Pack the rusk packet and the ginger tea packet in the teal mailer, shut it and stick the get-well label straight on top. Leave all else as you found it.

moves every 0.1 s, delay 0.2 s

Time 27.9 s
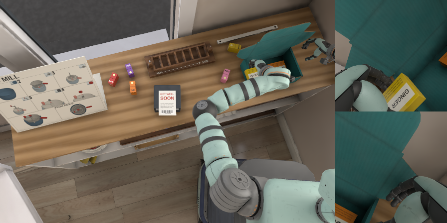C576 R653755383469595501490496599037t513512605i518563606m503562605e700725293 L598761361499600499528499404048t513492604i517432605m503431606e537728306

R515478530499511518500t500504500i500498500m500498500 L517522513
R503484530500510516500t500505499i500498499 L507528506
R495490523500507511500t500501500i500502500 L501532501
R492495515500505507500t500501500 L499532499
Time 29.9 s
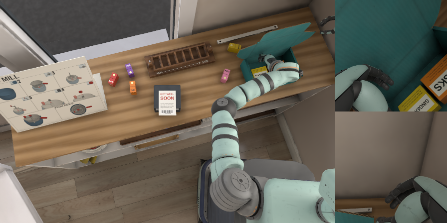C576 R663742403434575511516500599026t513520604i518559605m503558605e690714301 L609769370502600502529501404057t513496605i518427605m503426606e550727308

L453476486508490484500t500491500i500505500m500506500e446511484
L452478487509489483500t500497500i500503500m500504500e447509480
L454476493509488483500t500497500
L456475500509489483500t500498499i500503500m500503499
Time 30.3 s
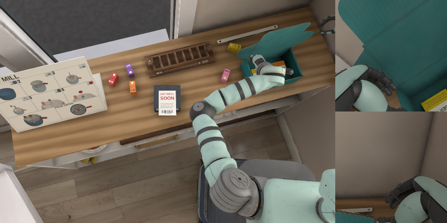C576 R663742403434575511516500599026t513520604i518559605m503558605e690714301 L594757365521597513541504409031t513483605i518440605m503439606e529730304

L462476510508489483500t500498500i500501500m500501500
L469479518508489484500
L480486523507491487500i500499500
L490492522506493490500
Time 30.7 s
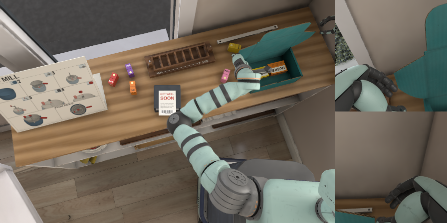C576 R663742403434575511516500599026t513520604i518559605m503558605e690714301 L576746366541585531556503417026t513480604i518442605m503442605e510731294

L496496514504496494500
L499497506502498497500
R500498497 L500498501
hold
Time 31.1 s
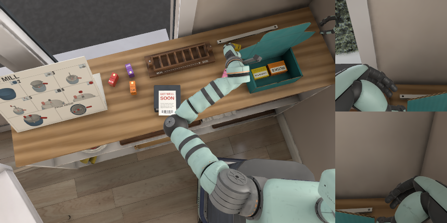C576 R663742403434575511516500599026t513520604i518559605m503558605e690714302 L570742376550575543565500424026t513480605i518441605m503441606e508732293

hold
hold
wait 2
R500498497
hold
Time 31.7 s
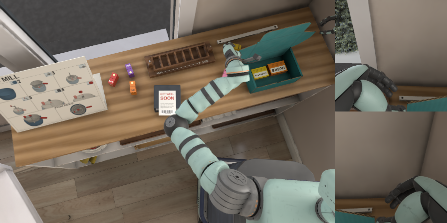C576 R663742403434575511516500599026t513520604i518559605m503558605e690714301 L570742376551574544566500424026t513480605i518441605m503441606e509732293

hold
hold
R497500496500501500500 L504501500
R493503494 L509504501
R488507494 L513507502e511502506
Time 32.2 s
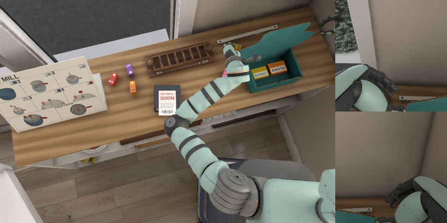C576 R663742403434575511516500599026t513520604i518559605m503558605e690715301 L570742376551574544566500424026t513480605i518441605m503441606e509732293

R483509494t500503500i500498500m500497500 L516509503t500496500i500502500m500503500e513502507
R483509493t500505500i500496500m500495500 L517508503t500494500i500504500m500506500
R485507494t500505500i500496500m500494500 L514507503i500504500
R490504496500501501500t500505500i500496500m500494500 L509504501t500495500i500504500m500506500
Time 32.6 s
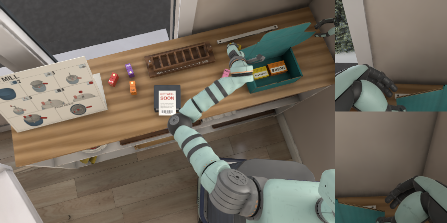C576 R658745401435575511517500599025t513520604i518558605m503558605e691719300 L575745378551574544566500425025t513479605i518442605m503442606e513733295

Rt500504500i500496500m500494500 L504500499t500495500i500505500m500506500
R499498497t500504500i500496500m500494500 L501499499t500495500m500506500
Rt500504500i500496500m500494500 Lt500495500i500505500m500506500
Rt500504500i500495500m500494499 Lt500495500i500505500m500506499
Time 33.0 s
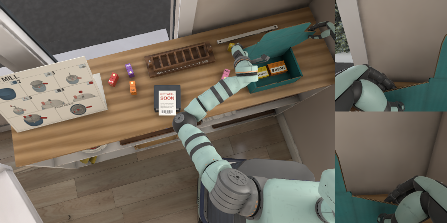C576 R654748400434574512518500598013t513526605i518553605m503551606e690722299 L580748379551574544566500424013t513473605i518447605m503449606e517735296

Rt500505500i500495500m500498499 Lt500499500i500505500m500501499
Rt499500500i500495500 Li500505500
Ri500495500m500500499 L500499498500498500500t500500499i500505500
R500499497500504500500t500499499i500495500 L501499497500495500500t500495498i500501499m500503499
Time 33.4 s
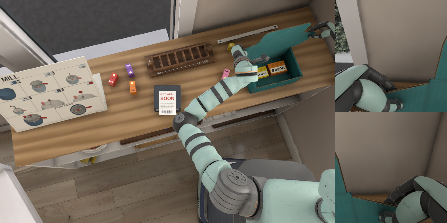C576 R654748400434574512518500598005t513529605i518548605m503546606e691722299 L580748379551574544565500424005t513470605i518453605m503453606e517735296

R500500494500508500500t501508498i499498499m500497499 L502499495501491500500t501489497i499503498m500505498
R500500491500512500500t501513496i499496497m500496498 L504500492500487500500t501485495i499505496m500507497
R500499489500515500500t502516495i499495496m500494498 L506500491500485500500t502485495i499506497
R499500487500516500500i500494497m501493497 L507499490500484501500m501508497
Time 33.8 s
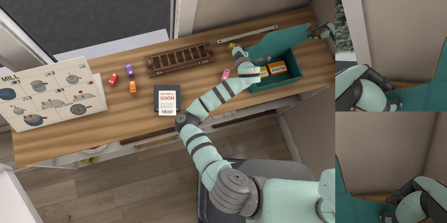C576 R653748399435574516524500597003t513529604i518543606m503547605e693723297 L580748378547574548571500430002t512469604i518456605m503452606e519737296

R498500487500516500500t502512496 L508499490500483501500t502487496e540520495
R495499485500515500500m501491496 L511499490500484500500e546522491
R492499483500514500500 L514500489500485500500t503489496m500510495e546518490
R489499483500512501500 L517499489500487500500
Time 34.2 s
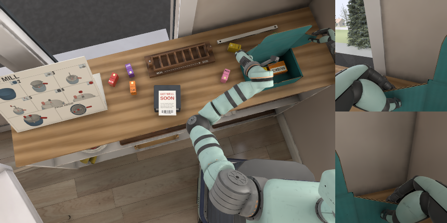C576 R654748395441575531546500589000t512533604i518543604m504548606e697729292 L582748375534574558586501448000t511466604i517456604m504451607e533744295

R486499484500510501500 L520499491500489500500i500509496
R484499486500508500500 L520499494500492500500
R483499487499506500500t502510497i499491496m500495498e490506500 L519500497501494500500m501505497
R483499490499504501500e492504501 L517500499501496500500i500508497m501503499
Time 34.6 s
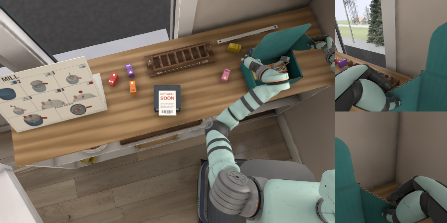C576 R651748388448574542562499579000t513534604i518545605m504545605e696735289 L588748371522574563594500466000t512465604i517455605m503454605e550749291

R485500491t501511496i499492497m500498499 L515501499
R491504488502500501500 L512504494502500500500
R496509485505499501500 L510509488505501501500e504509489
R499514482506498502500t498510496 L509514483507501501500t497490496m500502499
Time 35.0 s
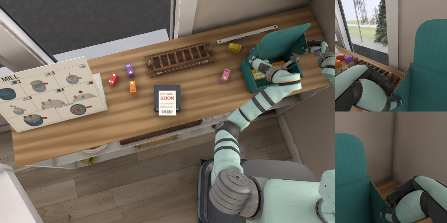C576 R646748384451574546568500574000t515533604i519547606m504543604e693738288 L595749370517574565596501473000t515466604i517452605m504456604e559748291

R501519480507498503500 L509519481508502501500e496516482
R502523481507498503500 L507523481508502502500e494517480
R502525484507498502500 L505524484507502502500t497493498i500510497m500502499e493514482
R502521489505499502500 L503520489505502501500t499498499i500504499m500501499e494511486
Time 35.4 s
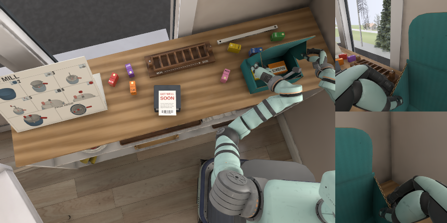C576 R647753377449567554568493573000t516534604i518549606m504544605e697745279 L598754363515567572596507474000t516465604i518450606m504455605e559754284

R501515493503499501500 L501515493504501500500t501500500i499500500m500499500e496508489
R499509497t497509496i498488495m500499499 L500508497502501500500t501501500i499499500m500498500e498504494
R498504500500498500500 Lt500502500i500498500m500497501
R498501500 Lt500503500i500498499m500497500
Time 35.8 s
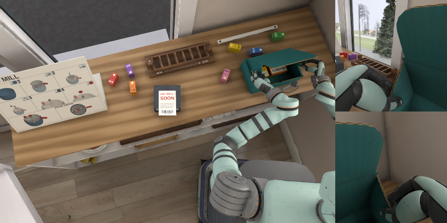C576 R649761372447561559568488572000t515534604i519549606m504544605e699751271 L599762358513561578596512475002t515466604i518449606m504455605e558759277

Lt500506500i500496499m500493500
Lt499509500i500494499m500491500
L499499499t498508500i500494499
Rt498507498i500490497 L499499498
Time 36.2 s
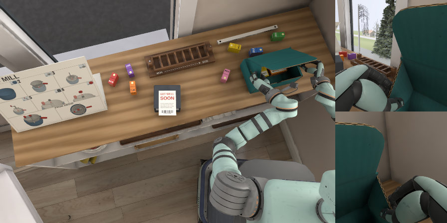C576 R649762372447560559568488573000t514533604i517548605m504544604e700751270 L599762358514561578596512474009t515469604i517445606m504451605e557760277

Rt497505499i500492497m500501501 L500497494t498503500i500499499
Rt497504499i500493497 L500496489500501500500i500503500e503505490
Rt497503499i500493498m500499500 L499494483500503501500e500508485
Ri500494498m500499499 L495492480501507504500
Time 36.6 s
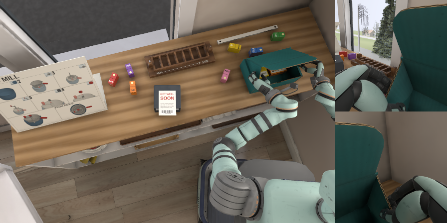C576 R649762372447560559567488573001t514533604i517548606m504544604e700751270 L599762357514561578596512474023t514477604i517440605m504444605e557760276

Rt498503499 L486492484502514508500
Ri500495498 L479492491502520511500t500497500i500502500m500504500
Rm500501500 L476492501501525514500t500496500i500504500m500505500e437492509
L477492512502529516500m500505500
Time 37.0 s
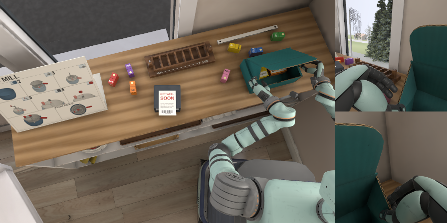C576 R649762371446560559567488573001t513532604i518548606m504544604e700751270 L597760350520561577591518463022t513478604i517443605m504444605e550764271

L480491522503530516500t500497500i500504500m500505500
Rt499503499 L483492528502530516500t500497500i500504500m500505500
L487491531502530517500t500497500i500504500e446439531
L492491531502530517500t500497500i500504500e459436529
